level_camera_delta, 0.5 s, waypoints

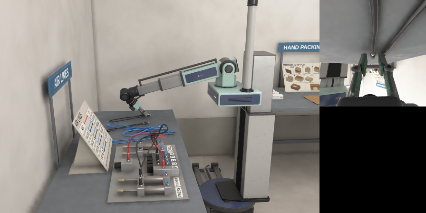R -119 744 2338, 59 73 34, -50 0 87, 25. Base. Camera 1591, 0 28 96, 100 1 0

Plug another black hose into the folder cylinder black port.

R510489504500502500500 B500500500
